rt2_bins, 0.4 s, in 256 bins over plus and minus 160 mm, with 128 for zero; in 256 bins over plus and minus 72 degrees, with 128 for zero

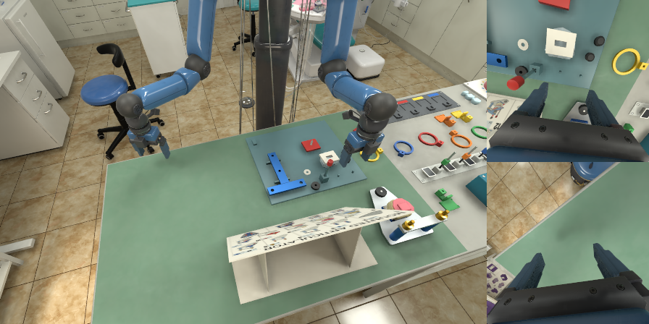R 492 -397 86, 0 0 -100, 0 100 0, 94. L 459 325 113, 0 1 -100, -42 91 1, 73. Base. Camera 1016 54 761, -61 -13 -79, -15 99 -4

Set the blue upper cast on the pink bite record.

0 128 128 128 128 128 128 0 86 85 110 128 128 129 57 128 128 128
